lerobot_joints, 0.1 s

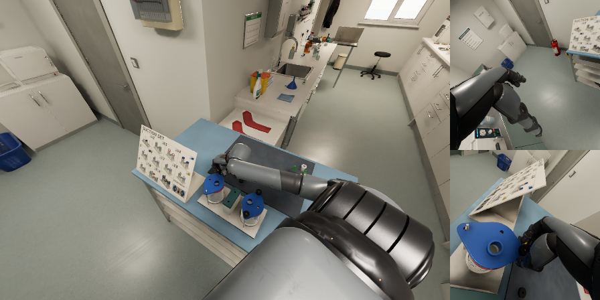R joints -2 52 -23 105 30 -47 25, 523 -344 165, -1 -2 -100, 99 13 -1, 32, tips 16 22 124, 26 71 125, 6 71 125, -13 40 64. L joints -24 71 65 127 90 -97 16, 370 482 601, 0 0 -100, -100 0 0, 96, tips 17 13 122, 29 -106 123, 6 -107 125, -18 -107 121. Torso joints 928. Base. Head -38 45. Camera 114 -50 825, 56 -44 -71, -62 -79 0
{"right_j1.pos": -2.3, "right_j2.pos": 51.7, "right_j3.pos": -22.9, "right_j4.pos": 105.0, "right_j5.pos": 30.1, "right_j6.pos": -46.7, "right_j7.pos": 25.4, "right_grip.pos": 34, "right_thumb_x.pos": 16.1, "right_thumb_y.pos": 22.4, "right_thumb_z.pos": 123.7, "right_index_x.pos": 25.7, "right_index_y.pos": 71.0, "right_index_z.pos": 124.6, "right_middle_x.pos": 5.6, "right_middle_y.pos": 71.2, "right_middle_z.pos": 124.8, "right_ring_x.pos": -13.1, "right_ring_y.pos": 39.8, "right_ring_z.pos": 64.0, "left_j1.pos": -24.2, "left_j2.pos": 70.9, "left_j3.pos": 65.3, "left_j4.pos": 127.2, "left_j5.pos": 89.9, "left_j6.pos": -97.1, "left_j7.pos": 15.8, "left_grip.pos": 100, "left_thumb_x.pos": 16.9, "left_thumb_y.pos": 12.7, "left_thumb_z.pos": 121.9, "left_index_x.pos": 29.1, "left_index_y.pos": -106.0, "left_index_z.pos": 123.5, "left_middle_x.pos": 5.6, "left_middle_y.pos": -106.9, "left_middle_z.pos": 124.6, "left_ring_x.pos": -18.0, "left_ring_y.pos": -107.0, "left_ring_z.pos": 121.0, "t1.pos": 927.9, "forward.pos": 0.0, "left.pos": 0.0, "turn_left.pos": 0.0, "pan.pos": -38.1, "tilt.pos": 45.0}

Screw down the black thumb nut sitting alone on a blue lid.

{"right_j1.pos": 4.5, "right_j2.pos": 63.3, "right_j3.pos": -29.2, "right_j4.pos": 102.2, "right_j5.pos": 60.5, "right_j6.pos": -38.2, "right_j7.pos": -5.1, "right_grip.pos": 34, "right_thumb_x.pos": 16.2, "right_thumb_y.pos": 22.5, "right_thumb_z.pos": 123.7, "right_index_x.pos": 25.6, "right_index_y.pos": 71.1, "right_index_z.pos": 124.4, "right_middle_x.pos": 5.6, "right_middle_y.pos": 71.4, "right_middle_z.pos": 124.8, "right_ring_x.pos": -13.3, "right_ring_y.pos": 40.6, "right_ring_z.pos": 65.6, "left_j1.pos": -24.2, "left_j2.pos": 71.0, "left_j3.pos": 65.1, "left_j4.pos": 127.0, "left_j5.pos": 89.8, "left_j6.pos": -96.9, "left_j7.pos": 15.6, "left_grip.pos": 100, "left_thumb_x.pos": 16.9, "left_thumb_y.pos": 12.7, "left_thumb_z.pos": 121.9, "left_index_x.pos": 29.1, "left_index_y.pos": -106.0, "left_index_z.pos": 123.5, "left_middle_x.pos": 5.6, "left_middle_y.pos": -106.9, "left_middle_z.pos": 124.6, "left_ring_x.pos": -18.0, "left_ring_y.pos": -107.0, "left_ring_z.pos": 121.0, "t1.pos": 927.9, "forward.pos": -0.1, "left.pos": 0.0, "turn_left.pos": 0.0, "pan.pos": -38.0, "tilt.pos": 45.0}
